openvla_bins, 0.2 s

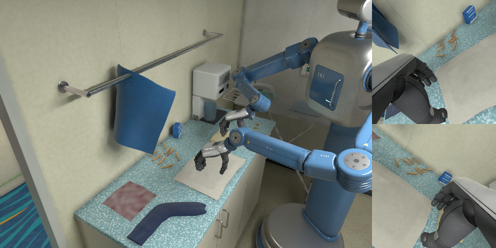R 273 69 1596, -4 86 51, -87 -28 41, 78, tips 21 17 177, 30 116 178, 6 116 178, -18 117 173, -39 120 155. L 135 220 1348, -3 86 52, 87 27 -40, 78, tips 21 -17 177, 30 -116 178, 6 -116 178, -18 -117 173, -39 -120 155. Camera 1034, 0 -86 -51

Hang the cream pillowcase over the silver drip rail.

143 160 125 128 134 132 146 128 128 128 128 128 128 128 128 128 128 128 128 128 128 128 131 149 141 128 135 133 145 128 128 128 128 128 128 128 128 128 128 128 128 128 128 128
